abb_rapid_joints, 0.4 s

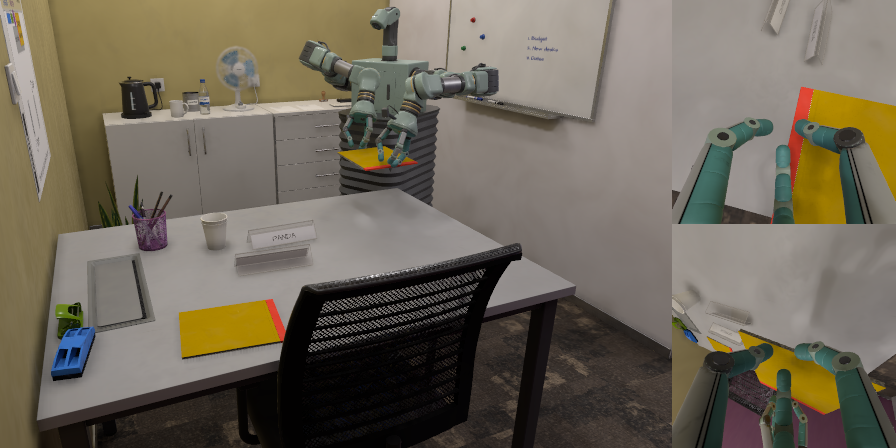R joints 110 -12 -106 84 100 -77 -4, 526 204 225, 51 19 -84, -56 81 -16, 29, tips 0 -23 147, 19 11 146, -19 11 146. L joints 106 58 -105 84 -108 69 -68, 638 394 223, 49 -12 -86, 18 -96 24, 29, tips 0 23 147, 20 -11 147, -19 -12 146. Torso joints 304. Base. Camera 2000 1228 625, -74 -57 -36, -60 80 0
T_ROB_R: MoveAbsJ [110.3,-11.9,-105.6,83.9,100.2,-76.9,-3.7], vmax, fine, tool0;
T_ROB_R: g_MoveTo 29.1;
T_ROB_R: Set_thumb [0.0,-22.7,146.7];
T_ROB_R: Set_index [19.5,11.4,146.2];
T_ROB_R: Set_middle [-19.4,11.0,146.3];
T_ROB_L: MoveAbsJ [105.8,57.8,-105.3,84.1,-107.5,69.5,-68.2], vmax, fine, tool0;
T_ROB_L: g_MoveTo 29.3;
T_ROB_L: Set_thumb [0.0,22.8,146.8];
T_ROB_L: Set_index [19.7,-11.5,146.5];
T_ROB_L: Set_middle [-18.7,-12.2,146.4];
Set_torso [304.0];
Set_base [0.0,0.0,0.0];

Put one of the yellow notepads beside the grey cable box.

T_ROB_R: MoveAbsJ [110.2,-12.1,-105.5,83.4,99.0,-76.2,-3.0], vmax, fine, tool0;
T_ROB_R: g_MoveTo 28.6;
T_ROB_R: Set_thumb [0.0,-22.9,146.0];
T_ROB_R: Set_index [-3.2,21.3,138.3];
T_ROB_R: Set_middle [-19.8,11.1,146.4];
T_ROB_L: MoveAbsJ [105.9,57.6,-105.1,84.8,-106.9,70.0,-67.3], vmax, fine, tool0;
T_ROB_L: g_MoveTo 38.5;
T_ROB_L: Set_thumb [0.0,23.0,146.8];
T_ROB_L: Set_index [19.9,-11.7,146.7];
T_ROB_L: Set_middle [-37.9,12.2,142.9];
Set_base [84.7,-50.0,0.8];
